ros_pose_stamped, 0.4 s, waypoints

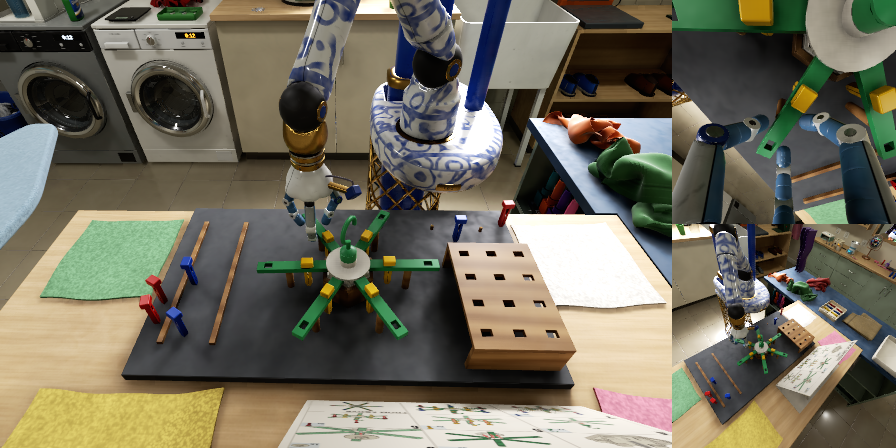R 410 -277 87, 0 1 -100, 53 -85 -1, 41, tips 0 -28 147, 25 14 147, -25 14 147. Base. Camera 965 -214 614, -73 -2 -69, -2 100 -1
pose: {position: {x: 0.4097, y: -0.2769, z: 0.0867}, orientation: {x: -0.961, y: -0.278, z: 0.000, w: 0.004}}
gripper: {position: 0.0411}
thumb: {thumb_x: 0.0000, thumb_y: -0.0281, thumb_z: 0.1467}
index: {index_x: 0.0250, index_y: 0.0141, index_z: 0.1469}
middle: {middle_x: -0.0252, middle_y: 0.0141, middle_z: 0.1471}
base: {forward: 0.0000, left: 0.0000, turn_left: 0.000}

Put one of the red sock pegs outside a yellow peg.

pose: {position: {x: 0.4062, y: -0.2586, z: 0.1167}, orientation: {x: -0.963, y: -0.269, z: 0.000, w: 0.004}}
gripper: {position: 0.0307}
thumb: {thumb_x: 0.0000, thumb_y: -0.0249, thumb_z: 0.1465}
index: {index_x: 0.0218, index_y: 0.0129, index_z: 0.1466}
middle: {middle_x: -0.0220, middle_y: 0.0129, middle_z: 0.1468}
base: {forward: 0.0000, left: 0.0001, turn_left: 0.000}
